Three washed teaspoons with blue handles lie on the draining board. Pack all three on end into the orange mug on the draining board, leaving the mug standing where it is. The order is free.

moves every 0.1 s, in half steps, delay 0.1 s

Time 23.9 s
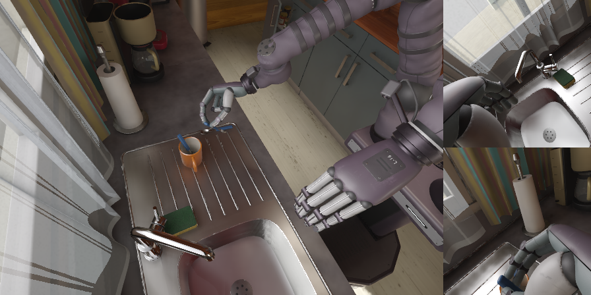C555 R493632370451558436425509565008t516528640i523551640m506550641r491536557l477536552e613547403 L554599294500600500593500537114t515524637i521391641m504391641r487390636l472389618e671539285

R456456498472554531500t501524492i498490496m499487493
R458462493472556534500
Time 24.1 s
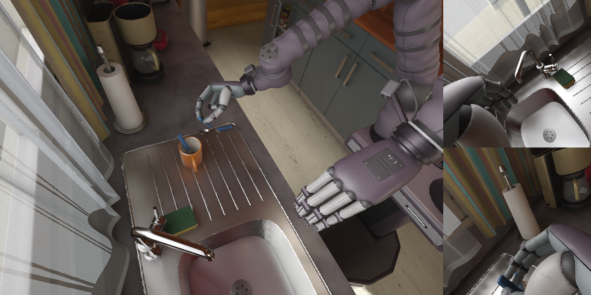C555 R489628371438550440435509575008t516528640i523551640m506550641r491536557l477536552e611548405 L554599294500600500593500537114t515524637i521391641m504391641r487390636l472389618e671539285

R461470490475556534500
R468478488479550532500e453528445
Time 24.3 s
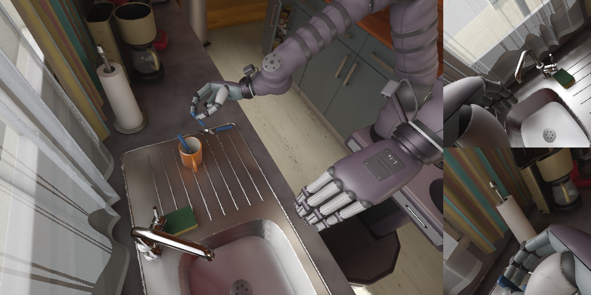C555 R484625371424539447447510584008t515528640i523552640m505550641r491536557l477536552e608550402 L554599294500600500593500537114t515524637i521391641m504391641r487390636l472389618e671539285

R477484490485540526500
R485490492490528520500
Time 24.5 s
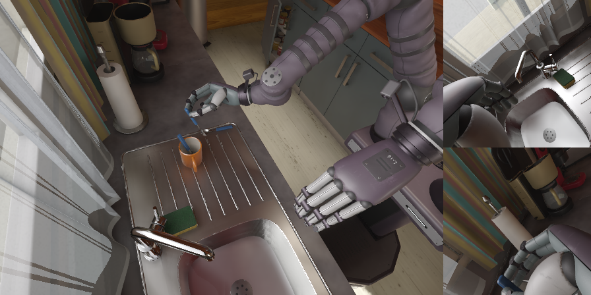C555 R481622371414528457458511590008t515528640i523552640m505550641r491536557l477536552e604552397 L554599294500600500593500537114t515524637i521391641m504391641r487390636l472389618e671539285

R493494496495518512500
hold
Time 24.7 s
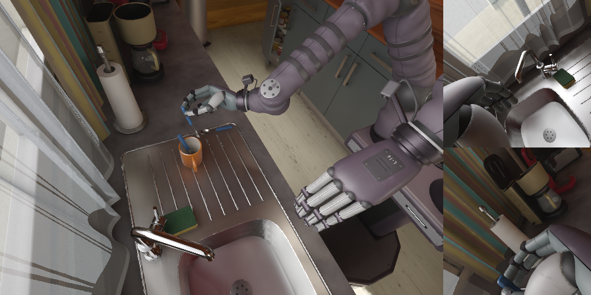C555 R479621371410522463465511593008t515528640i523552640m505550641r491536557l477536552e603554395 L554599294500600500593500537114t515524637i521391641m504391641r487390636l472389618e671539285

hold
hold
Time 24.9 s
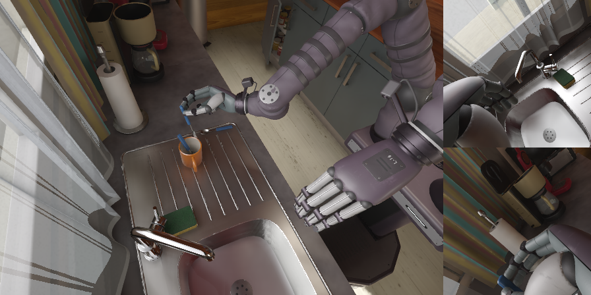C555 R479621370409521465467511594008t515528640i523552640m505550641r491536557l477536552e602554394 L554599294500600500593500537114t515524637i521391641m504391641r487390636l472389618e671539285

hold
Rt500524492i498489495
hold
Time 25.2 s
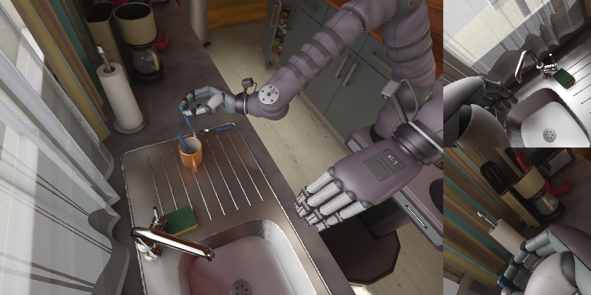C555 R479621370409521465467511594008t515528640i523552640m505550641r491536557l477536552e602554394 L554599294500600500593500537114t515524637i521391641m504391641r487390636l472389618e671539285

R500502503
R499510507
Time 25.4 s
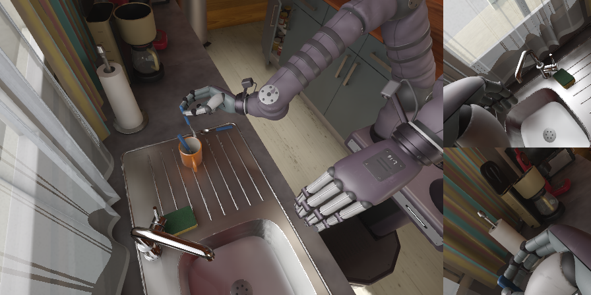C555 R479621370409521465467511594008t515528640i523551640m505550641r491536557l477536552e602554394 L554599294500600500593500537114t515524637i521391641m504391641r487390636l472389618e671539285

R496526510
R497544513
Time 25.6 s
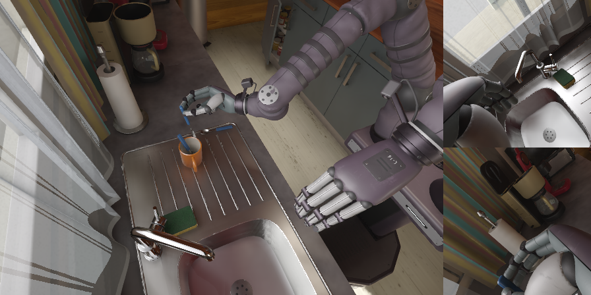C555 R478622371409521465467511594008t515528640i523551640m505550641r491536557l477536552e601555394 L554599294500600500593500537114t515524637i521391641m504391641r487390636l472389618e671539285

R498564511
R499580510
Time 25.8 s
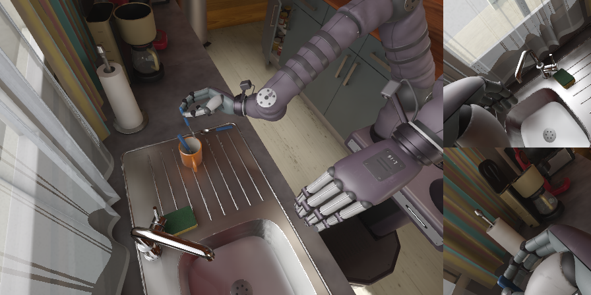C555 R478626372409521465467511594008t515528640i523551640m505550641r491536557l477536552e599557394 L554599294500600500593500537114t515524637i521391641m504391641r487390636l472389618e671539285

R503592505
R504594504
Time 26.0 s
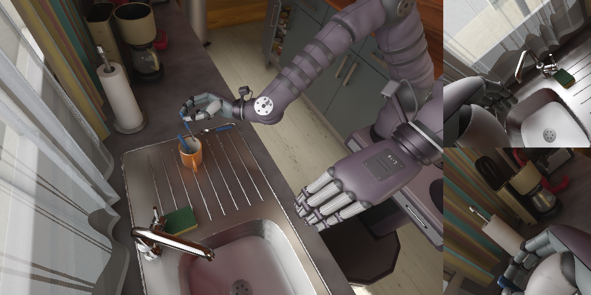C555 R477633373409521465467511594008t515528640i523551640m505550641r491536557l477536552e595560392 L554599294500600500593500537114t515524637i521391641m504391641r487390636l472389618e671539285

R506588500
R504576501
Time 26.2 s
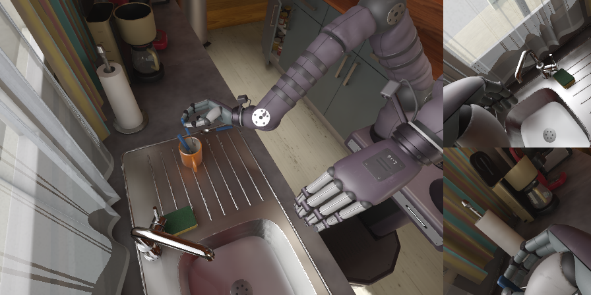C555 R478641373409521465467511594008t515528640i523551640m505550641r491536557l477536552e592564390 L554599294500600500593500537114t515524637i521391641m504391641r487390636l472389618e671539285

R504560501
R503542500
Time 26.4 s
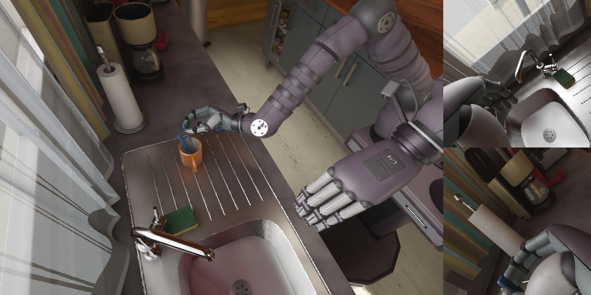C555 R478648373409521465467511594008t515528640i523551640m505550641r491536557l477536552e589567389 L554599294500600500593500537114t515524637i521391641m504391641r487390636l472389618e671539285

R503526500
R503514500
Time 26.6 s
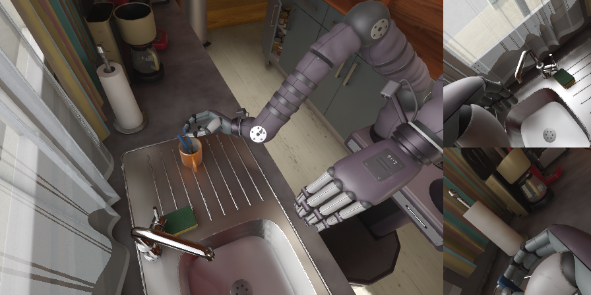C555 R478651373409521465467511594008t515528640i523551640m505550641r491536557l477536552e588569388 L554599294500600500593500537114t515524637i521391641m504391641r487390636l472389618e671539285

hold
hold
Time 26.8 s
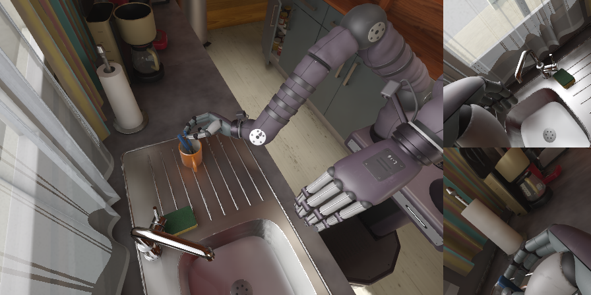C555 R478653373409521465467511594008t515528640i523551640m505550641r491536557l477536552e587569388 L554599294500600500593500537114t515524637i521391641m504391641r487390636l472389618e671539285

hold
R504498501t500518495i499492497m500490495
R506498500t500506499i500497499m500496498
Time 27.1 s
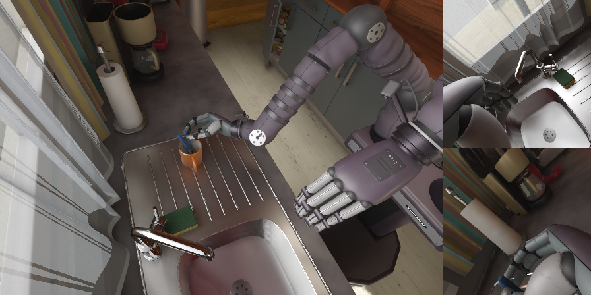C555 R478653373409521465467511594008t515528640i523551640m505550641r491536557l477536552e587569388 L554599294500600500593500537114t515524637i521391641m504391641r487390636l472389618e671539285

R511494502t500499500i500501500m500501500
R517488505t500497500i500503500m500503500
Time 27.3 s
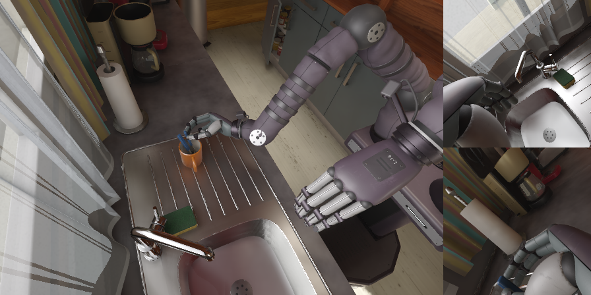C555 R478653373409521465467511594011t515526640i524552640m505551641r491536557l477536552e588569388 L554599294500600500593500537114t515524637i521391641m504391641r487390636l472389618e671539285

R530478511500500497500t500496500i500505500m500505500
R541468517502500494500t500491499i500512500m500514499r500498505l501498504
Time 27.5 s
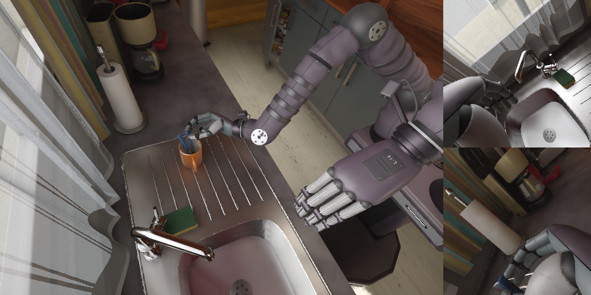C555 R480652374409521465467511594015t515524640i524554640m505554641r491536557l477536552e589567389 L554599294500600500593500537114t515524637i521391641m504391641r487390636l472389618e671539285

R554462524505498486500t500494500i500510500m501511500r500496508l501496507
R560458529509498478500t501497500r500497509l501497507
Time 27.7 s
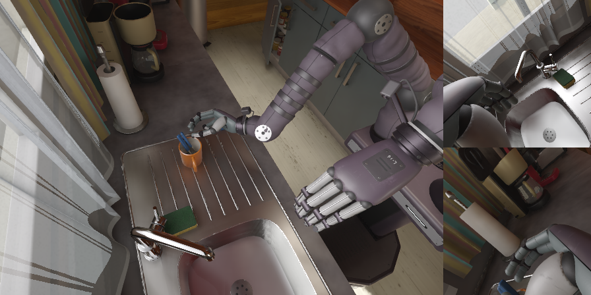C555 R484649376409525465467511594030t514518640i524563640m505563640r491534562l477533556e592563391 L554599294500600500593500537114t515524637i521391641m504391641r487390636l472389618e671539285

R559462533514500469500t501501500r500499507l500499506
R555472535517500462500l500500504
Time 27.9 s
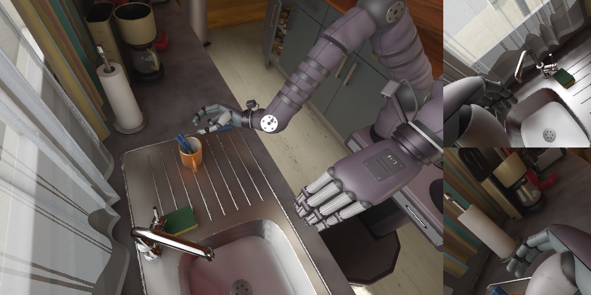C555 R489646379412532466468511594031t515518640i524564640m506565641r491532567l478532560e598558395 L554599294500600500593500537114t515524637i521391641m504391641r487390636l472389618e671539285

R549484535519500458500t500501500r500500503
R545494534517498456500
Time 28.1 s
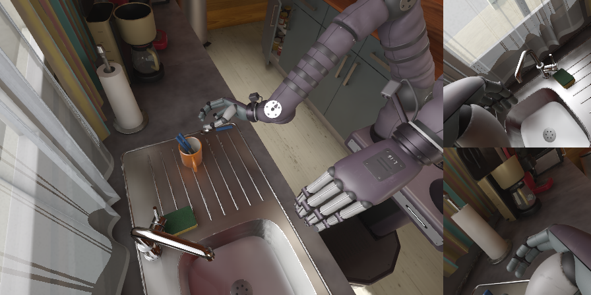C555 R493645382416544468469509595030t515519640i524564640m506565641r491533569l478532562e603553398 L554599294500600500593500537114t515524637i521391641m504391641r487390636l472389618e671539285

R542502534516498455500
R540508536516498455500
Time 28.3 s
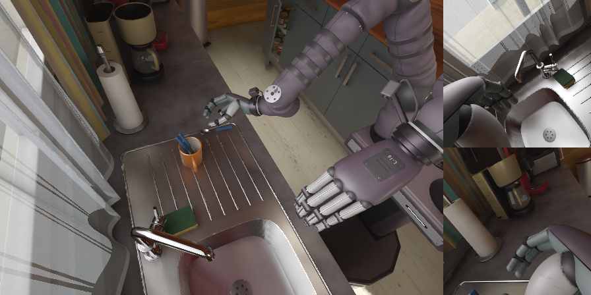C555 R497646385422556471470509595030t515519640i524564640m506565641r491532570l478532562e607551400 L554599294500600500593500537114t515524637i521391641m504391641r487390636l472389618e671539285

R541516539517498456500
R539522540517498456500
